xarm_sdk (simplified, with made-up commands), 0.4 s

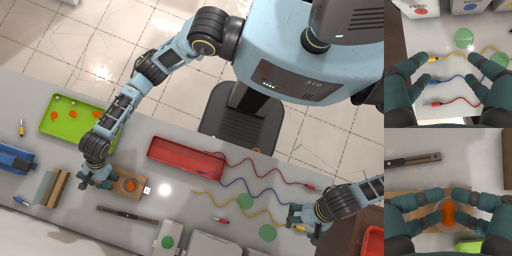R 525 -457 70, 47 -3 -88, -5 -100 0, 6, tips 19 -12 108, 19 11 108, -19 15 109, -19 -15 109. L 439 198 146, 37 -4 -93, -9 -100 0, 53, tips 18 35 131, 19 -34 131, -19 -34 131, -19 35 131. Base. Camera 453 -163 1136, -19 -5 -98, -32 95 1
right.set_servo_cartesian([524.7, -457.4, 70.1, 179.9, -28.4, -3.1])
right.set_gripper_position(48)
right.move_thumb(18.6, -11.7, 108.2)
right.move_index(18.6, 10.9, 107.6)
right.move_middle(-18.6, 15.1, 109.1)
right.move_ring(-18.6, -14.8, 109.4)
left.set_servo_cartesian([439.1, 198.5, 146.2, 179.8, -22.0, -5.3])
left.set_gripper_position(404)
left.move_thumb(18.4, 34.8, 130.6)
left.move_index(18.6, -34.5, 131.1)
left.move_middle(-18.6, -34.3, 131.0)
left.move_ring(-18.6, 34.5, 130.9)
base.move(0.0, 0.0, 0.0)

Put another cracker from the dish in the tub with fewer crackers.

right.set_servo_cartesian([524.2, -457.3, 69.5, 179.9, -28.4, -3.2])
right.set_gripper_position(144)
right.move_thumb(18.6, -18.1, 109.3)
right.move_index(18.6, 18.3, 109.2)
right.move_middle(-18.6, 17.6, 109.1)
right.move_ring(-18.6, -18.4, 109.4)
left.set_servo_cartesian([439.2, 198.5, 146.2, 179.7, -22.0, -5.2])
left.set_gripper_position(407)
left.move_thumb(18.4, 35.3, 130.7)
left.move_index(18.6, -35.4, 131.1)
left.move_middle(-18.6, -34.1, 131.0)
left.move_ring(-18.6, 35.3, 130.9)
